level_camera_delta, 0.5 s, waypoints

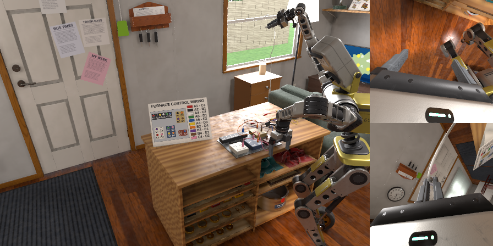R 549 268 1905, -70 49 52, -15 61 -77, 11. L 469 820 1242, 0 100 0, 88 0 47, 110. Base. Camera 990, -2 45 89, 100 5 0

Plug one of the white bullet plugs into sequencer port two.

R500500500500500500489 L499500501 B500500500
